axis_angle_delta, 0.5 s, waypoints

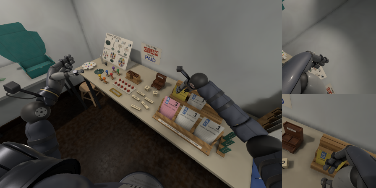R 656 -82 193, 7 36 -93, 91 -40 -9, 15, tips 15 32 124, 24 62 125, 6 62 125, -10 39 64, -22 41 58. L 431 404 438, 83 -53 16, -51 -85 -13, 96, tips 15 12 123, 21 -106 124, 4 -106 125, -13 -107 122, -28 -104 102. Camera 126 22 683, 65 19 -74, 28 -96 0

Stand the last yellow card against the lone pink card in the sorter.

right position: 7.0 -2.9 -1.9; rotation: -0.24 -0.97 0.01 10.1; gripper: 1.5; thumb: 0.0 0.0 0.0; index: 0.0 0.0 0.0; middle: 0.0 -0.1 0.0; ring: 0.0 0.1 0.2; little: 0.1 -0.2 0.2
left position: 0.0 0.0 0.0
